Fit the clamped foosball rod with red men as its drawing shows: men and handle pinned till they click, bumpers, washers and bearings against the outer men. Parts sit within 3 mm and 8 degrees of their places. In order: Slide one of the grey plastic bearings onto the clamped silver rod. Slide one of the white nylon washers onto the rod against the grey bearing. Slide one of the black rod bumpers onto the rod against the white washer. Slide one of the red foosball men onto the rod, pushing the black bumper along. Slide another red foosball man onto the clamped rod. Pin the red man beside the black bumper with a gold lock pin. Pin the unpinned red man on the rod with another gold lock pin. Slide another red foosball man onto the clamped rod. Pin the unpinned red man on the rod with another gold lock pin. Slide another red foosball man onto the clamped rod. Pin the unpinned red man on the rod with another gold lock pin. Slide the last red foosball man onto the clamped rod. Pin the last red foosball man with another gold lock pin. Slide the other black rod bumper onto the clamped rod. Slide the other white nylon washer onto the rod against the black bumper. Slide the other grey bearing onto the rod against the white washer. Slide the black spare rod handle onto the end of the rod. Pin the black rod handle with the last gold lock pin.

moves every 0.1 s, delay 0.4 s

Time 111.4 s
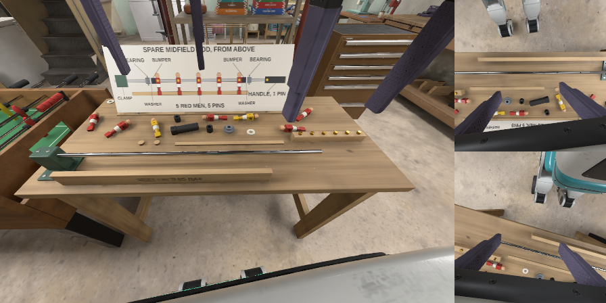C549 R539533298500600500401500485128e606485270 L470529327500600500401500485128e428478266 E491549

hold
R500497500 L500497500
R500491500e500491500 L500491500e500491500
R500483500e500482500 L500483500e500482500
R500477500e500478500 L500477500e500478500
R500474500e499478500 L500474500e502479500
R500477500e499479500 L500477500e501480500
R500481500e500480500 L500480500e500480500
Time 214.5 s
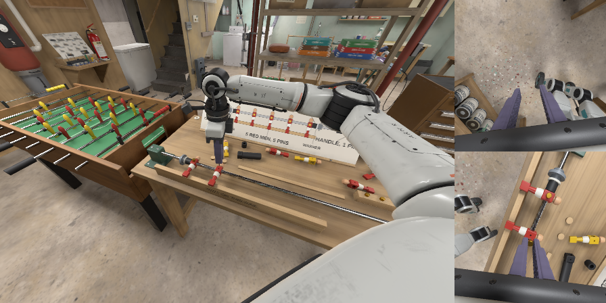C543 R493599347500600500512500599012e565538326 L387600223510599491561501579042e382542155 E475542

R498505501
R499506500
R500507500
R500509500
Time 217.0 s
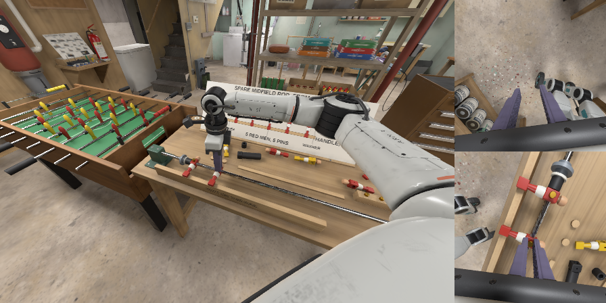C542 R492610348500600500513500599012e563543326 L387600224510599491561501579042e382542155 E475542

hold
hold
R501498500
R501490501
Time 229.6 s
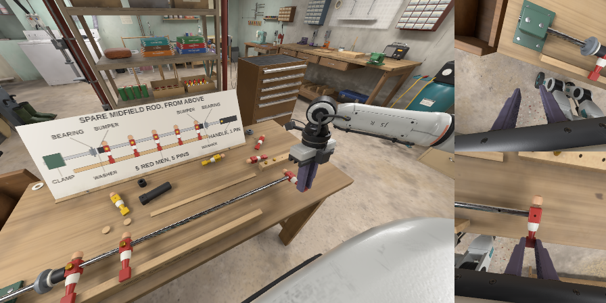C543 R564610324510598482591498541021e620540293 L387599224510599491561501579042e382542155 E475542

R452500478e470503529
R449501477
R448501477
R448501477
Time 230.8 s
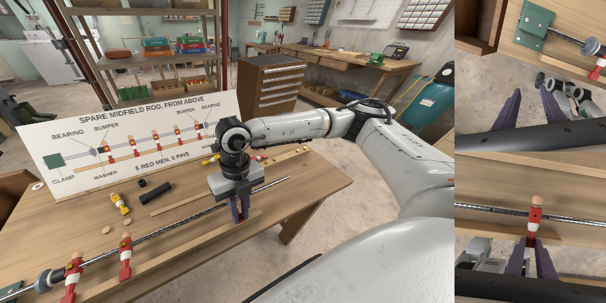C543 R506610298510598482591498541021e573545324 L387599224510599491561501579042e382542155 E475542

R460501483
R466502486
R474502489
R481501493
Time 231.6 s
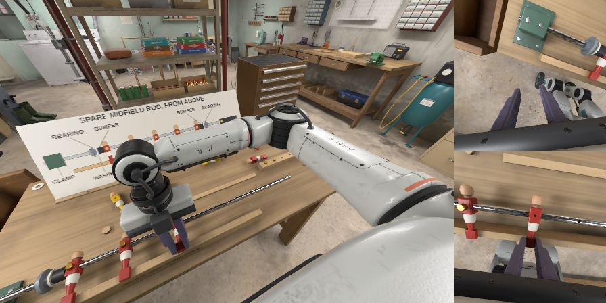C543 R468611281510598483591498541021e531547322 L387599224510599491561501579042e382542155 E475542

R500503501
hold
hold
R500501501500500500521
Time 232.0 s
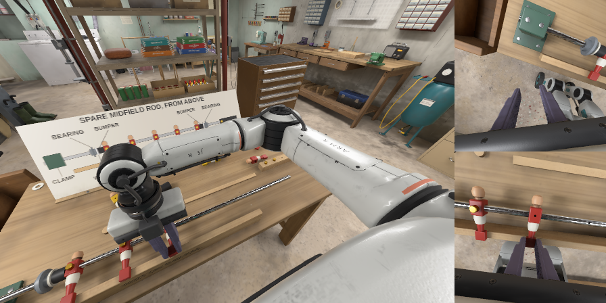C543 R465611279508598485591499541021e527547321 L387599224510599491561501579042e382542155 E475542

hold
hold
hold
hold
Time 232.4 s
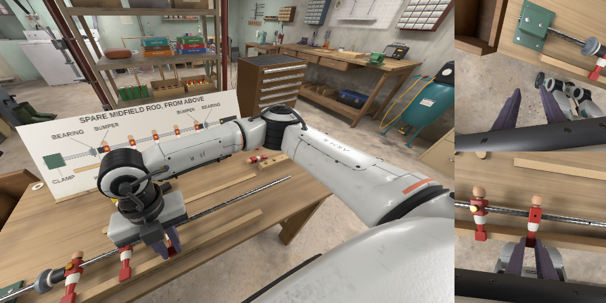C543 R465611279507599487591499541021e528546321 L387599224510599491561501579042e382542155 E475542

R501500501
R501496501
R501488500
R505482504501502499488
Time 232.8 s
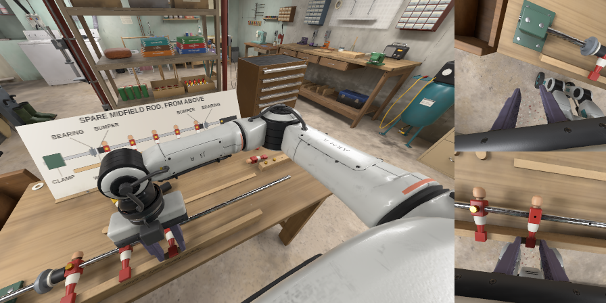C543 R465612279506599487591499541042e528546321 L387599224510599491561501579042e382542155 E475542

R514481512501505499500
R526487522501509499500
R538496534502514499500
R545502540502517499500
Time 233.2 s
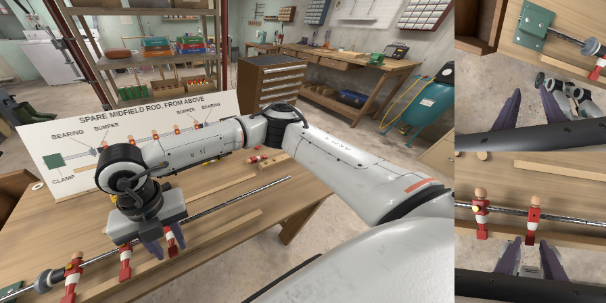C543 R465608279507599487591499540042e528545321 L387599224510599491561501579042e382542155 E475542

R547504541502518498500
R547504541503518498500
R547504542503518498500
R547504542502518498500
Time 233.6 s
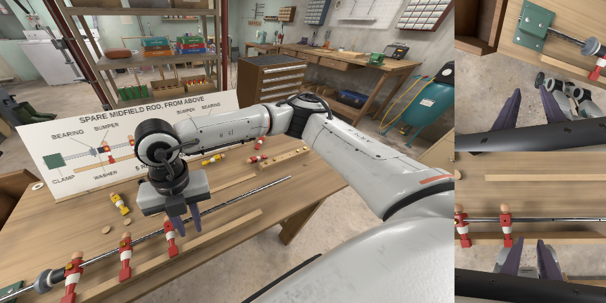C543 R476604289506599489596497527030e542542325 L387599224510599491561501579042e382542155 E475542

R547504541502518498500
R547503541503518499500e547494485
R547503541503517499500
R547503541503517499500
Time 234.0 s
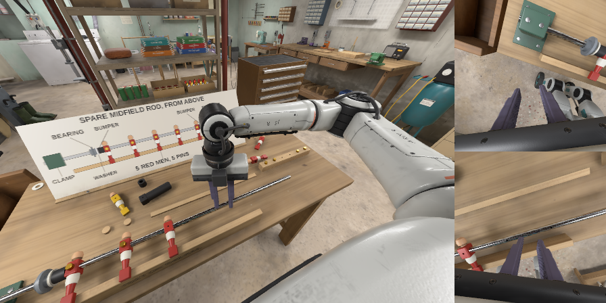C543 R500606310504599491600495496030e568542325 L387599224510599491561501579042e382542155 E475542

R547504542503518499500
R547504542502518499500
R547504541502518499500
R546504541502518499500
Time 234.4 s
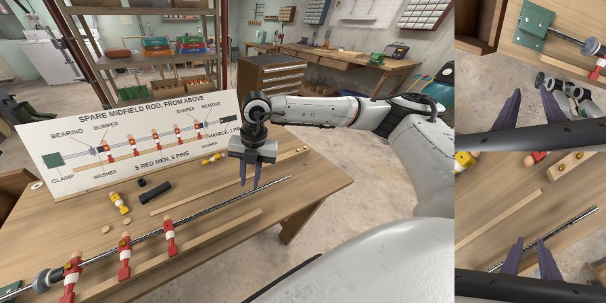C543 R521606328503600493595495469030e590540319 L387598224510599491561501579042e382542155 E475542

R546504541503518500500
R547504541503518500500e511496491
R547504541502517500500
R546503542502517500500
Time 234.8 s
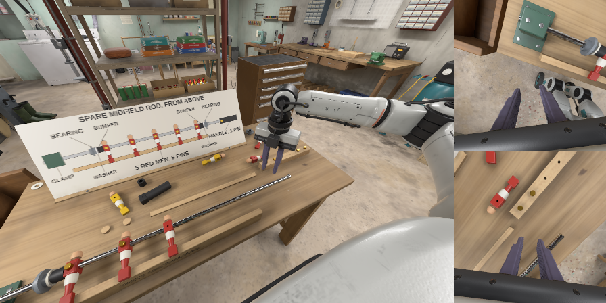C543 R542608346502600495582495443030e603540310 L387598224510599491561501579042e382542155 E475542

R545504541503517499500
R540503536503516499500
R533502530502513500500
R524502523502509500500
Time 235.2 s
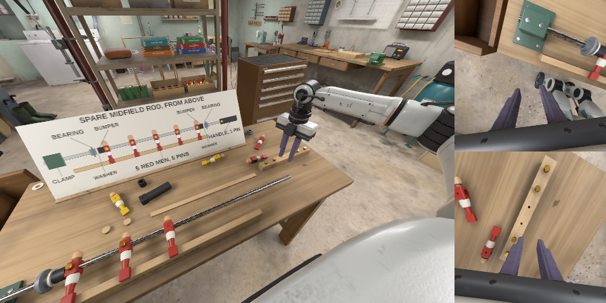C543 R563611364500600497564497423030e608540306 L387599224510599491561501579042e382542155 E475542

R514501515502506500500
R506500508501503500500
R502500503
hold
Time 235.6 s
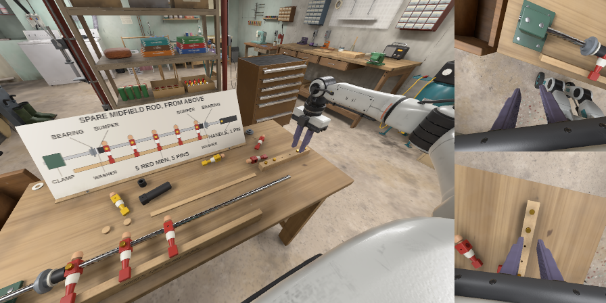C543 R581612379500600499545499411030e606541308 L387599224510599491561501579042e382542155 E475542

hold
hold
hold
hold
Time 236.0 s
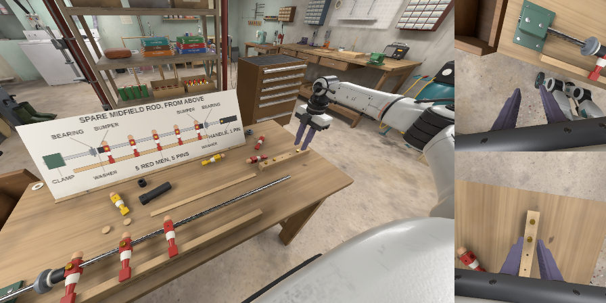C543 R583612382500600500541500409030e604541309 L387599224510599491561501579042e382542155 E475542

R499500501
hold
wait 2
R500503500
R499506499
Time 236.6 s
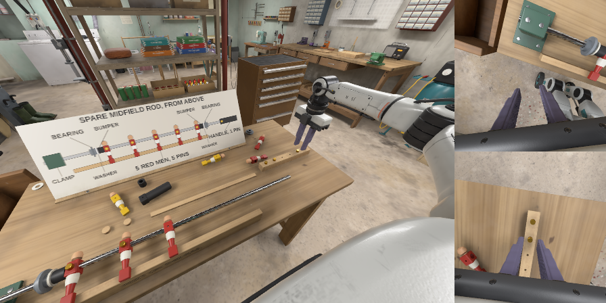C543 R583612382500600500541500409030e604541310 L387599224510599491561501579042e382542155 E475542

R499510499
R500512500
R500511500
R500508500
R500505500
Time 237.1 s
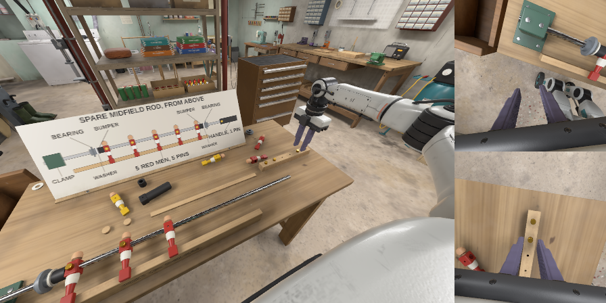C543 R583614382500600500541500409030e604542310 L387599224510599491561501579042e382542155 E475542

R500503500
hold
hold
R500500500500500499470
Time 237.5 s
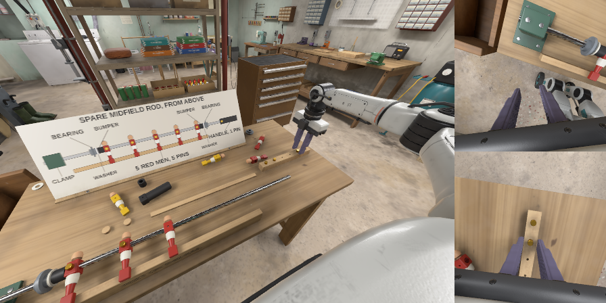C543 R583618382500600500541500409030e604543310 L387599224510599491561501579042e382542155 E475542

hold
R500500500500500500500
hold
hold
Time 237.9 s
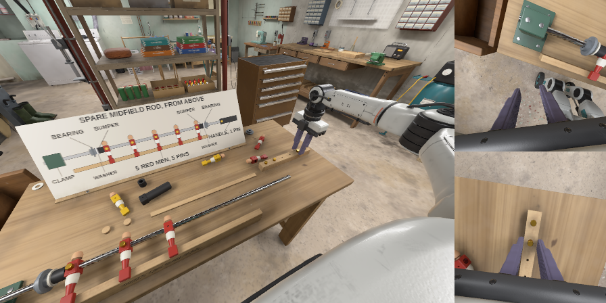C543 R583619382500600500541500409030e604543310 L387599224510599491561501579042e382542155 E475542

hold
hold
hold
R500492500
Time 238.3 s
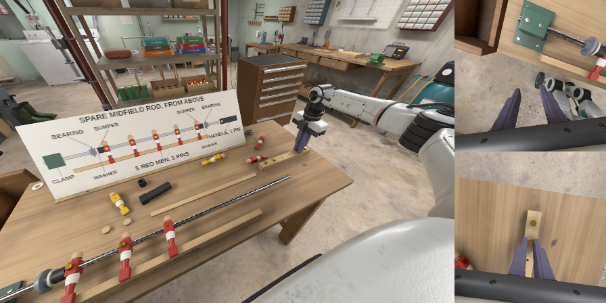C543 R583619382500600500541500409012e604543310 L387599224510599491561501579042e382542155 E475542

R500482500
R500473500
R496468497500498500500
R483474488499489500500
R469484477499479500500
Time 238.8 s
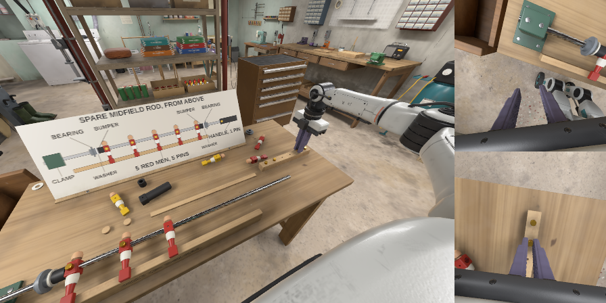C543 R583616382500600500541500409012e604543310 L387599224510599491561501579042e382542155 E475542

R458491470500472500500e508496494
R452495465500468500500e504496497
R450497463499466500500e499498501
R449497463498466501500e495499505
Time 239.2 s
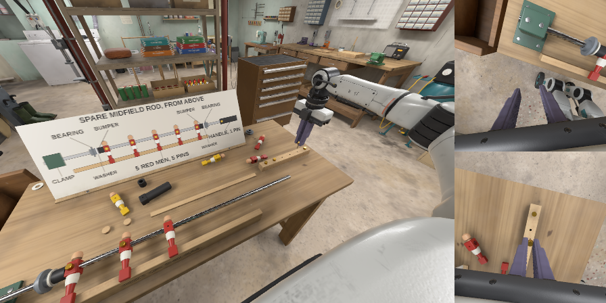C543 R578605378500600500552500414012e605540309 L387599224510599491561501579042e382542155 E475542

R448497464498466501500
R449497464499466500500
R449497463499466500500
R449497463499466501500
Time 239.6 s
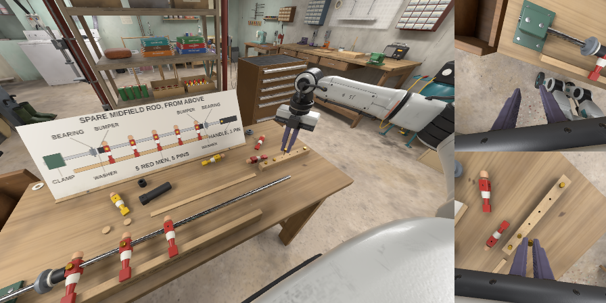C543 R557602363501600501586500449012e608539307 L387599224510599491561501579042e382542155 E475542

R449497464499466501500
R450496464499467500500e469497519
R450496464499467500500e464496517
R450496464499467501500e459498517
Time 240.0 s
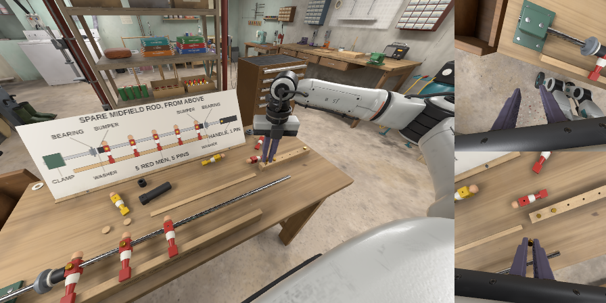C543 R534601347501600501600499499012e602538312 L387599224510599491561501579042e382542155 E475542

R450497464499467501500e456498515
R450496464500466501500
R450496464500466501500
R450496464499467500500
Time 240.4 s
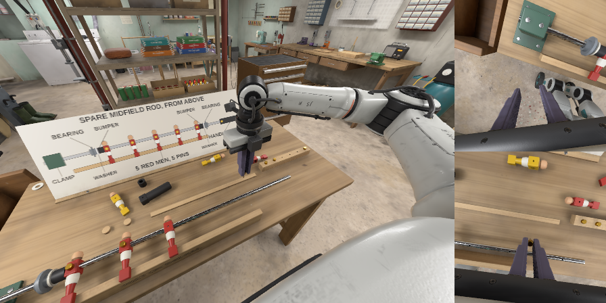C543 R511599331501600500587499549012e587538320 L387599224510599491561501579042e382542155 E475542

R450497464499467500500
R450496464500467501500
R450496464500467502500
R452497466500469501500
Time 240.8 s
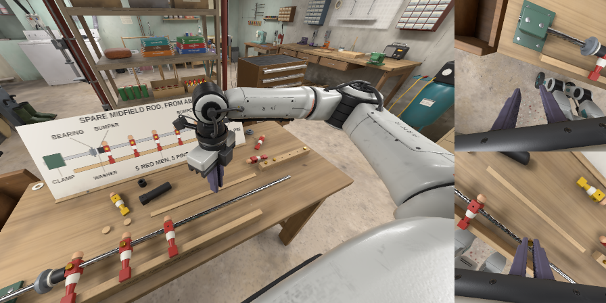C543 R489597315501600500550499586012e566537326 L387599224510599491561501579042e382542155 E475542

R465503476500477501500
R481509487500487501500
R493507495499495501500
hold
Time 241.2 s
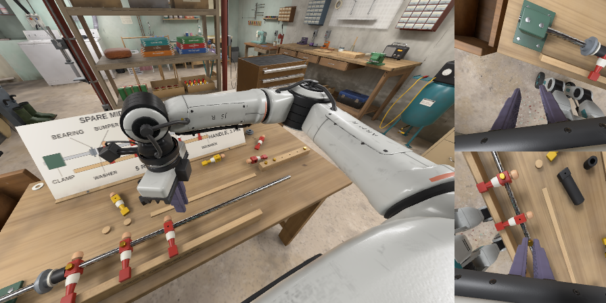C543 R467596299501600500501500600012e540536325 L387599224510599491561501579042e382542155 E475542

R500500500
hold
hold
hold
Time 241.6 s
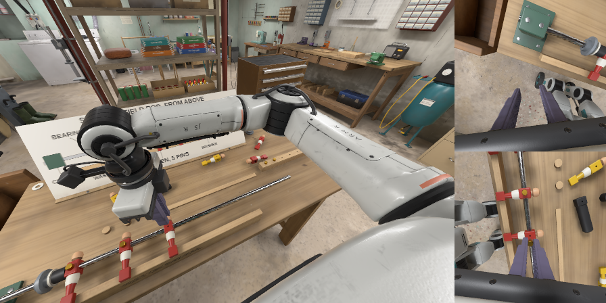C543 R459598294500600500484500599012e528537321 L387599224510599491561501579042e382542155 E475542

R501500500
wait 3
R499503500
R499506499501500501500
R499507499
R499505500
R499505500
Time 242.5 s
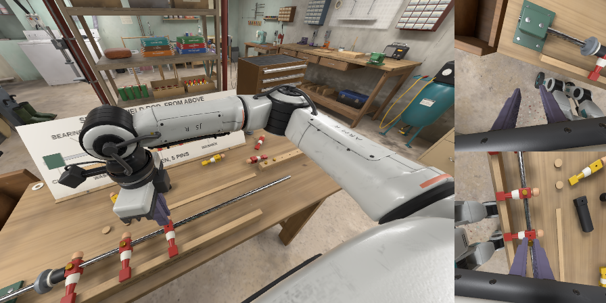C543 R459598294500600500484500599012e529537322 L387599224510599491561501579042e382542155 E475542

R499506500
R500508500
R500510500
R500507500
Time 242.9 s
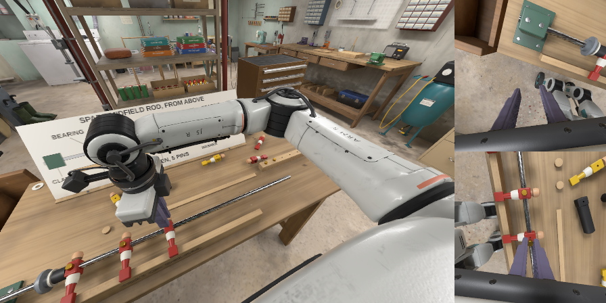C543 R459601294499600501484499599012e529538322 L387599224510599491561501579042e382542155 E475542

hold
hold
R500505500
R500508500
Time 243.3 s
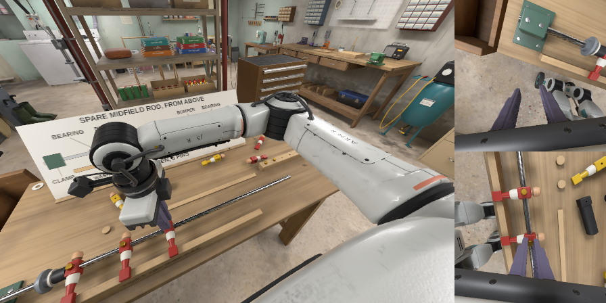C543 R459604294499600501484499599012e528540322 L387599224510599491561501579042e382542155 E475542

R500510500
R500511500501500499500
R501513501
R501515501
R501512501500500499500
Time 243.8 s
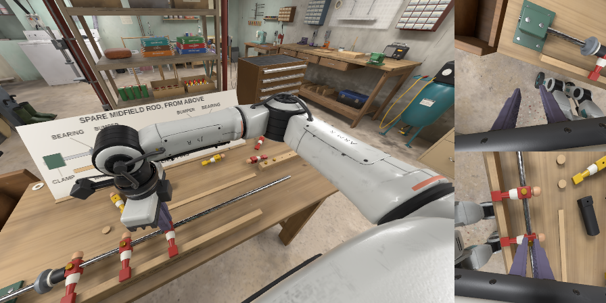C543 R459606293499600501484499599012e528541322 L387599224510599491561501579042e382542155 E475542

hold
R500509501
hold
hold
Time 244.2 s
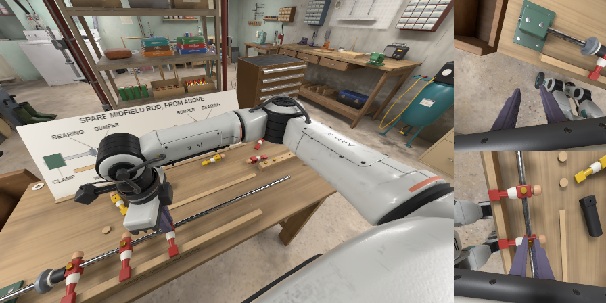C542 R458609294500600502484498599012e528542321 L387599224510599491561501579042e382542155 E475542

R501505501
R501502500500500499518
hold
hold
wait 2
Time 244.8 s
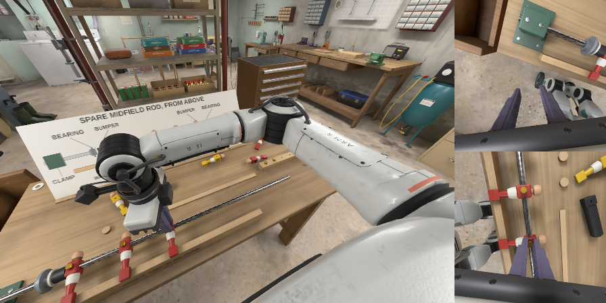C543 R458609294500600501484499599012e528542321 L387599224510599491561501579042e382542155 E475542

hold
R500498501
R501490501
R504483505500500500512
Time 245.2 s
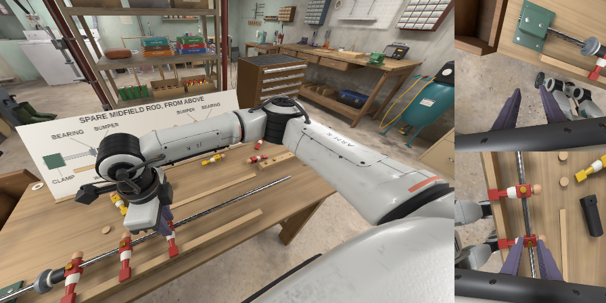C543 R459609294501600501484499599030e528542321 L387599224510599491561501579042e382542155 E475542

R517488518500498500500
R532496532500497500500
R541502541500497500500
R544505544500496500500
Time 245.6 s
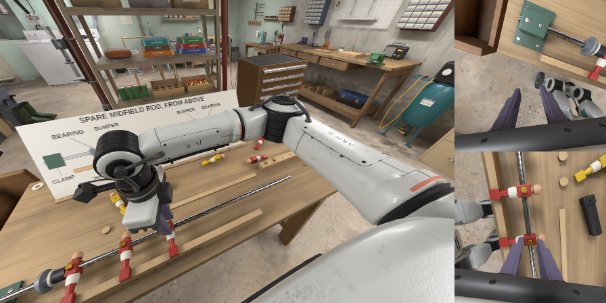C543 R459608294501600501484499599030e528541321 L387599224510599491561501579042e382542155 E475542

R544507544500496499500
R544507544500496499500
R544507545500496500500
R545506545500496500500
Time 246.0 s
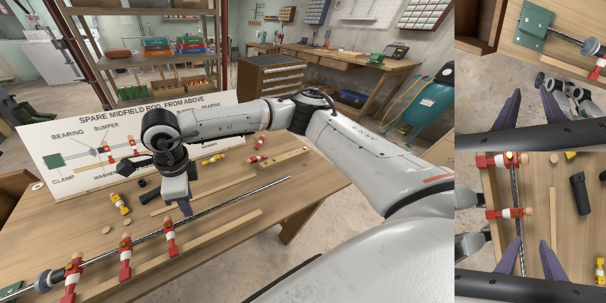C543 R474605309500600502479499598042e543540325 L387599224510599491561501579042e382542155 E475542

R545506545500496499500
R544506545500496499500e533496492
R544506545500496500500
R544506545500496500500
